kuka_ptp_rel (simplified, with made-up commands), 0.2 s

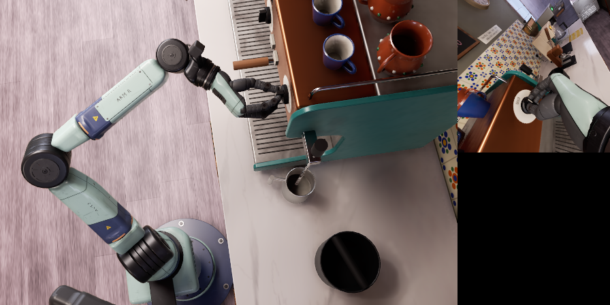R joints 148 -45 74 85 -26 68 160, 275 -394 408, -3 -99 -14, -99 5 -14, 6, tips 15 37 124, 21 57 126, 4 58 125, -13 56 122, -28 55 109. Camera -90 -236 1296, 28 -4 -96, -19 -98 -2

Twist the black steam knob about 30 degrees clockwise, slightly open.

PTP_REL {A1 -0.93, A2 1.64, A3 -0.84, A4 -0.58, A5 3.01, A6 0.46, A7 2.43}
GRIP(0.0)
SET_thumb({thumb_x -0.1, thumb_y 0.6, thumb_z 0.0})
